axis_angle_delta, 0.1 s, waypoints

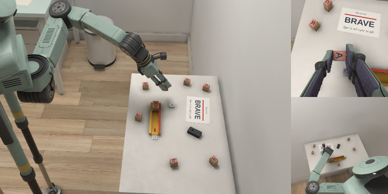R 728 -27 101, 53 -15 -83, -27 -96 0, 25. Base. Camera 313 -937 1052, 24 65 -72, 94 -34 0

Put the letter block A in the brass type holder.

position: -1.8 -2.1 0.1; rotation: 0.00 0.02 1.00 20.5; gripper: 2.2
